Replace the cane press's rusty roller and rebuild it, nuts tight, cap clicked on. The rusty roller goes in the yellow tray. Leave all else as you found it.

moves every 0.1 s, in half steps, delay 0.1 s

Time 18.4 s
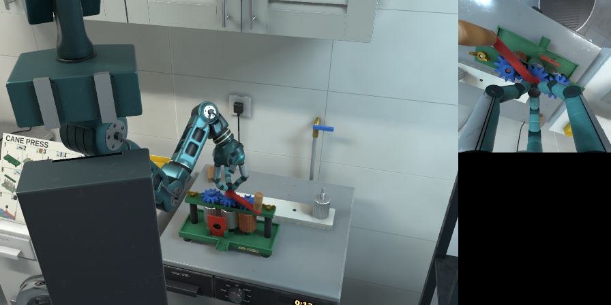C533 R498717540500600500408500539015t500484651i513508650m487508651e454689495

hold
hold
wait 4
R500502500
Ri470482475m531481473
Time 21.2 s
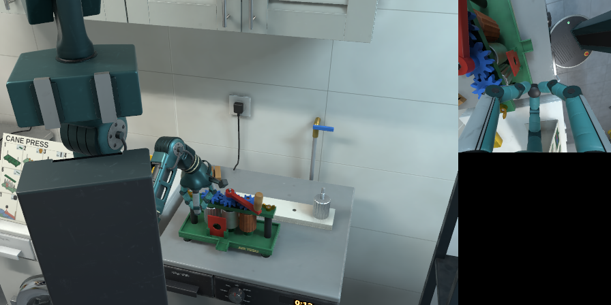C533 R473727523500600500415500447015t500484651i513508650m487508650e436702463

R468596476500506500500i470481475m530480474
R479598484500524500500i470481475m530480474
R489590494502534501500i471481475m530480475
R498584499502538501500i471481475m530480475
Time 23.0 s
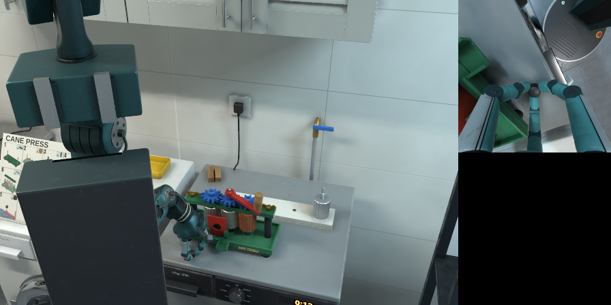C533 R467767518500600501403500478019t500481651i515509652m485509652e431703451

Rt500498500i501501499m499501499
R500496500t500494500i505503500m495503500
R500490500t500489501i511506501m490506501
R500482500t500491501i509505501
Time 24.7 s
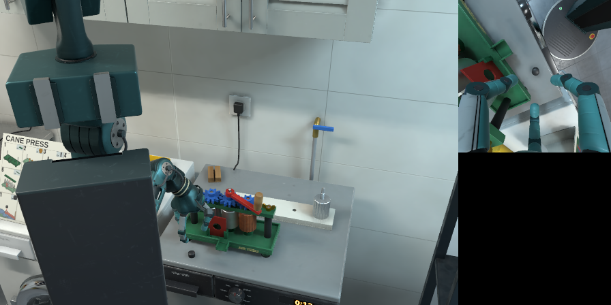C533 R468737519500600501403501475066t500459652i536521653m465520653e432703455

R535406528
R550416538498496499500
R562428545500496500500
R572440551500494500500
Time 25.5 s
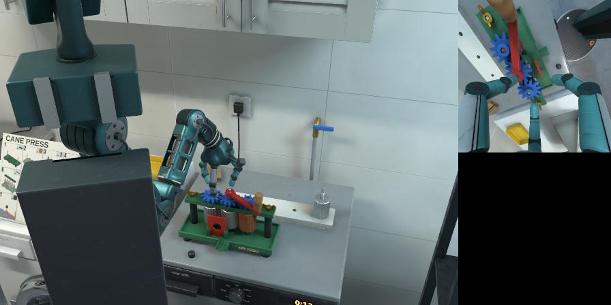C533 R492712536500600500405500470066t500459652i536521653m465520653e448696483

R531520522
R511520508
hold
hold
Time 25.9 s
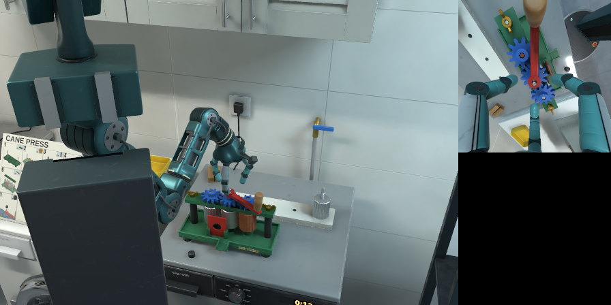C533 R498715540499600499405499469066t500459652i536521653m465520653e453693487

hold
hold
hold
hold
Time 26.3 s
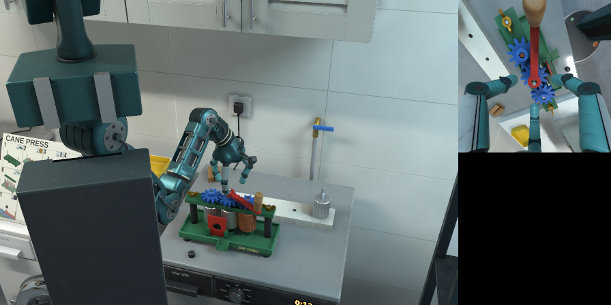C533 R498715540500600500405500469066t500459652i536521653m465520653e452693487

hold
R499518502t500505501i495497500m505497500
R499538502501502498500t500511501i490494500m510494500
R500546500t500512500i489494500m511494500
R500536500t500513500i489493500m511494500
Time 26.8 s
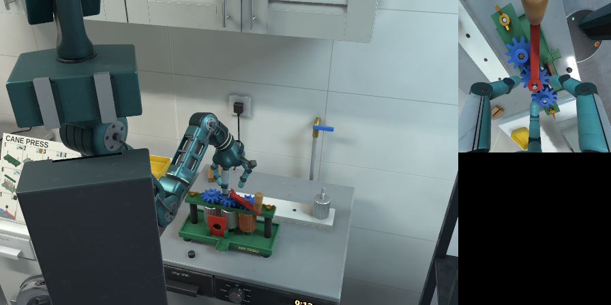C533 R498721540500600500405500470048t500468653i528516653m472516653e451694485

R500520500t500514499i489493499m511494499
R500508500500500500500t500513500i488493500m511493500
Rt500504498i495497498m504497498
Rt500511494i484491491m515491492
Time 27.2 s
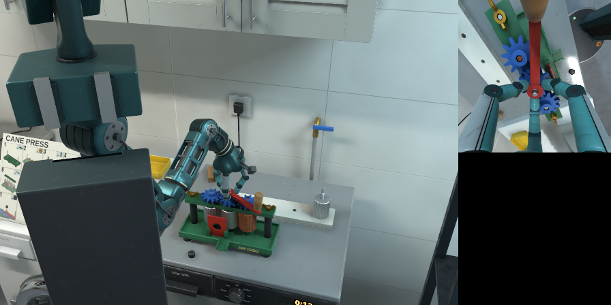C533 R498724541501600500405501470025t500480653i519511654m483510653e450695484

Rt500522486i471483479m527485480
Rt500526485i468481476m530483478
Rt500520489i474485483m522487485
Rt500519490m521488486
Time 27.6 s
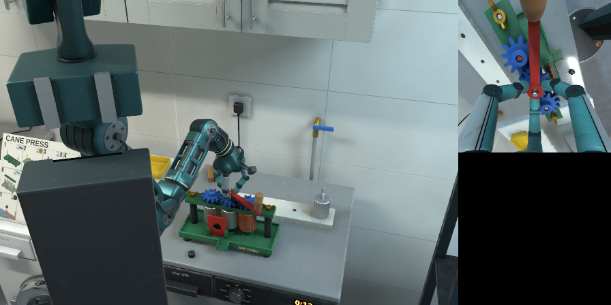C533 R498724541500600500405500470021t500481651i518510652m485509650e450695484

hold
Ri474484483
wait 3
R500496500
Ri474484482
Ri474484482
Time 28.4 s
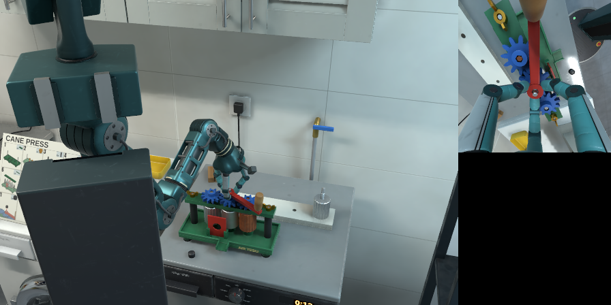C533 R498724541500600500405500470022t500481651i518510652m485509650e450695484

Ri474483482m521488487
Ri474483482
R500490500498500499500i474483482
R498478499496500495500i474483482
R497468501493500492500t500521489i473482480m523487485
R497466501493500492500t500519490i474483482m521488487
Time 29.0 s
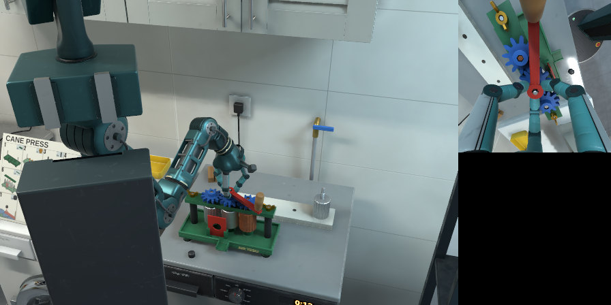C533 R498722541501600499405501470022t500481651i518510652m485509650e451694485

R510468499494500494500t500521489i473482480m522487485
R529474497496500495500t500524487i470480477m526485483
R557488492t500526485i467478473m529483479
R587502491498502499500t500527483i465477470m530483477
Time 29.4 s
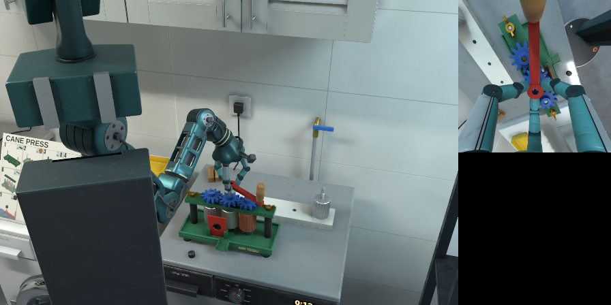C533 R501715540506600495405505470021t500481651i518510652m485508650e453692489

R604514484i465477471
R612520479500504500500i465477471m529483478
R607522467501504498500i465477470
R601522453501504498500i465477470
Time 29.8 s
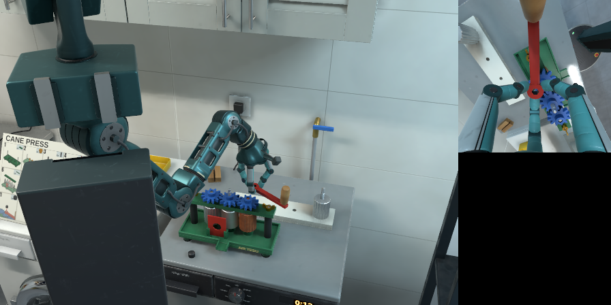C533 R522718537505600494404503472021t500481651i518510652m486508650e464688489

R592524441i465477470
R583528431499504497500i465477470
R573544433t501527484i465477470
R559568441501504498500t501527484i465477470
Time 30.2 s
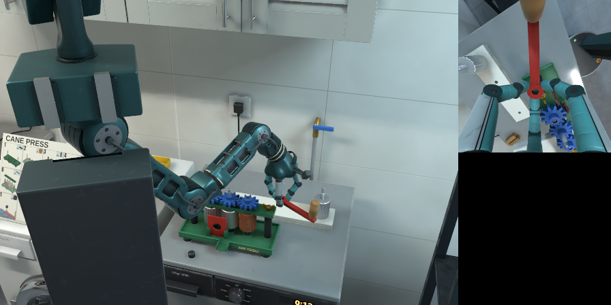C533 R539723526505600494404504474021t500481651i518510652m486508650e470686485

R542590457501504498500t501527484i465476470m529483479
R523606474t501527484i465476470
R511612488499502497500t501527484i465476470
R502614496499502497500t501527484i465476470
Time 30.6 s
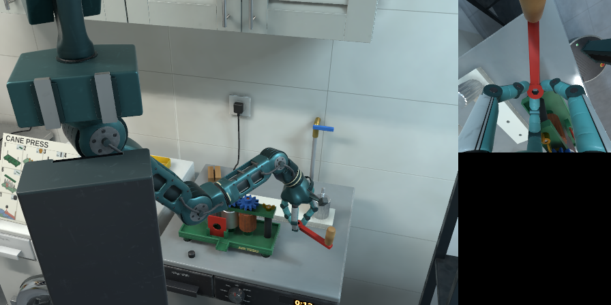C533 R549740517505600494403503476021t500482651i518510652m486508650e473687480

R500602500t501527484i465476470
R499582502501502498500i465476469
R499558502i465476469
R499538502t501527484i465476469
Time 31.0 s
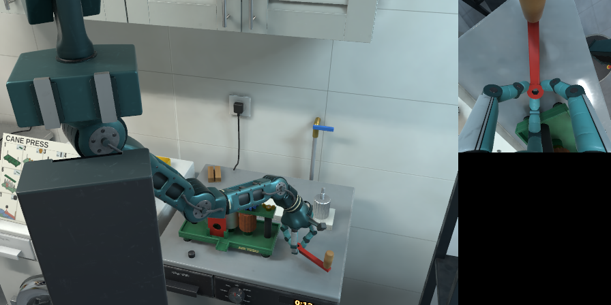C533 R549761516505600494403503477021t500482651i518510652m486508650e476685481

R499522502t501527484i465476469m528484480
Rt501527484i465476469
Rt501527484i465476469
Rt501527484i465476469
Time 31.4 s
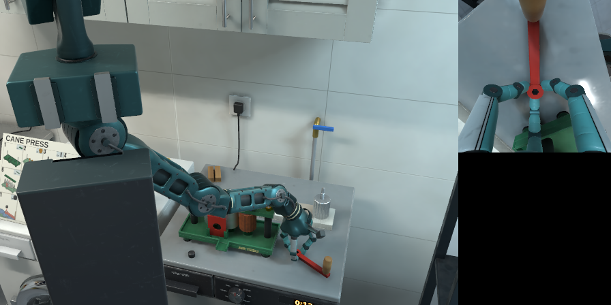C533 R549766517506600494403504478021t500482651i518510651m485508650e478682483

Rt501527484i465476469
Rt501527484i465476469
Rt501527483i465475468
R498502499t501527483i465475468
Rt501527483i465475468
Rt501527483i465475468
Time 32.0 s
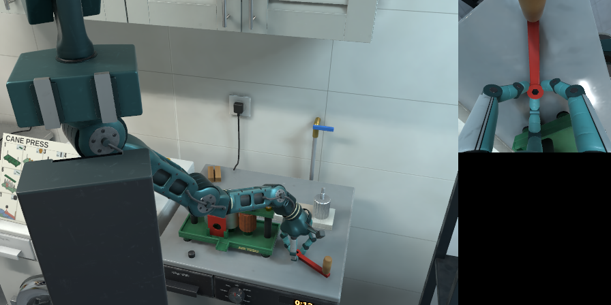C533 R549767516506600494403504478021t500482651i518510651m485508650e478683483

Rt501527484i465475469m528484481
Rt501527484i465475469
Rt501521488i472481478m522488486
Rt500507496i489492494m508495496
R500498500t500499500i500500501m500500499
R500496500t500499500i501500500m499500500
Rt500499500i501501500m499501500
R500496500t500498500i501501499m499501500
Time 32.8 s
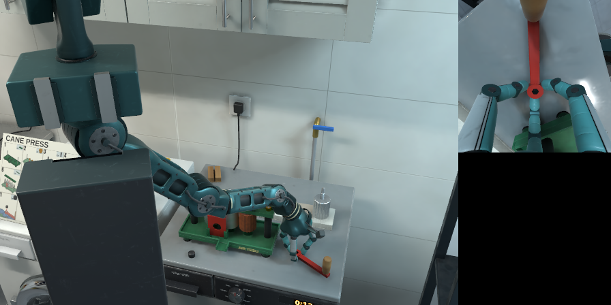C533 R549766516506600494403504478026t500479651i520512652m483510651e478683483

R500496500t500494500i504502499m494503500
R500490500t500487501i511506500m488507501
R500484500t500484501i513508500m485509501
R500480500i510506501m488507501
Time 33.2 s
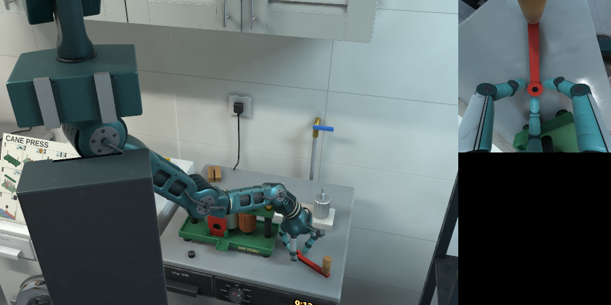C533 R549765517506600494403504478042t500470652i526515652m476514651e477683483

R499478502
R505476507501500498500
R512468520502500496500
R522448539504500493500
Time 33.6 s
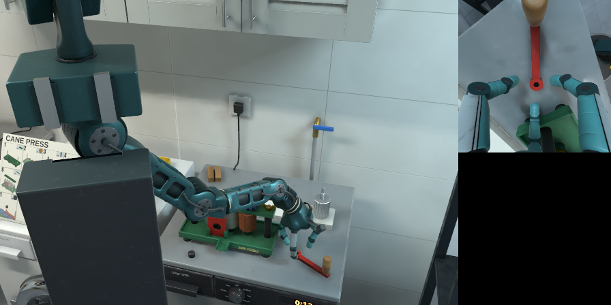C533 R550760517507600495403505478061t500461652i533519653m467519652e476685482

R528426557506498489500m499501500
R528412565507498488500
R523406567508498489500
R515404568508500489500
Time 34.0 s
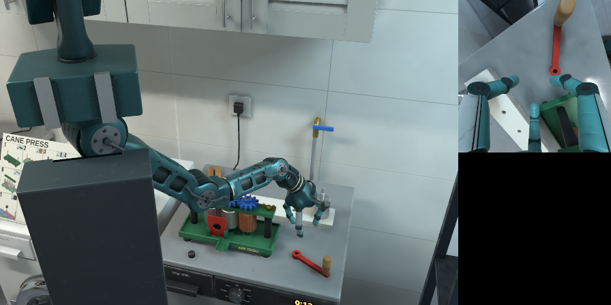C533 R556742531515599500404514477062t500461652i533519653m466520652e478681487

R509406567508500490500
R502404567509500491500
R493404567509498491500
R481406565509498491500
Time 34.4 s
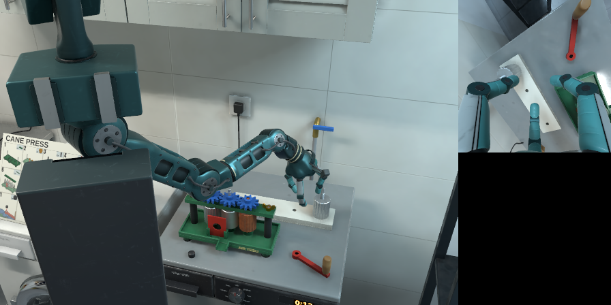C533 R557723545521598506405522478062t500461652i533519653m466520652e478676494

R470408563508500493500
R453416561509500496500
R439422558510498499500
R422436551508498502500
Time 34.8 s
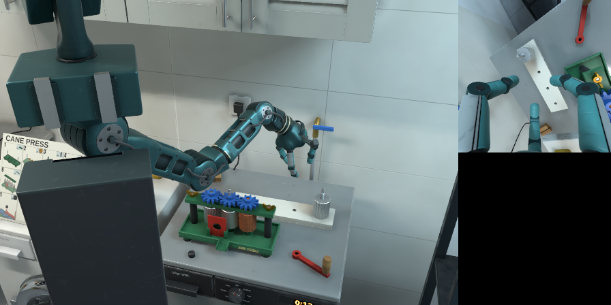C533 R550707556525596512406527479062t500461652i533519653m466520652e476675499

R408450543506500506500
R395474529502500508500
R388494514501500510500
R387514498498500512500
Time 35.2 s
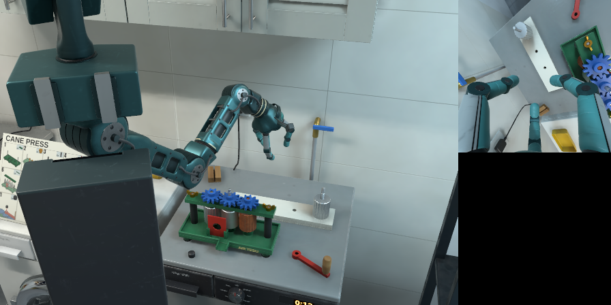C533 R530698564522596515405525480062t500461652i533519653m466520652e468676503

R390526485494498515500
R394538474491498516500
R398546465490500515500
R406552455488500514500
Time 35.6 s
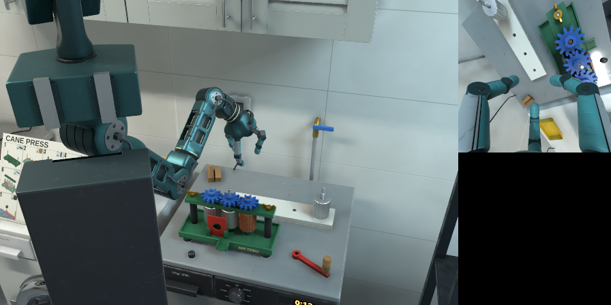C533 R505705559512599512403514479062t500461652i533519653m466520652e455685499

R410554448488500514500
R416552445485500515500
R425548445486500513500
R445534459490500510500
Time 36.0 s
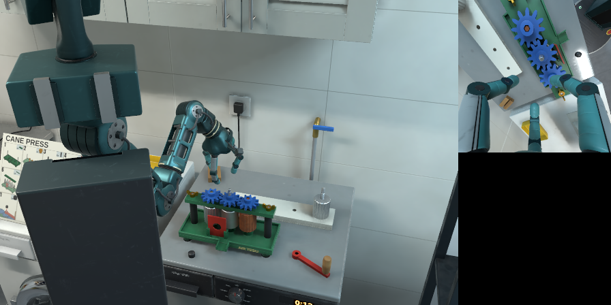C533 R489714550504600504403505478062t500461652i533519653m466520652e449691493

R469520474493500505500
R487508491496500503500
hold
hold
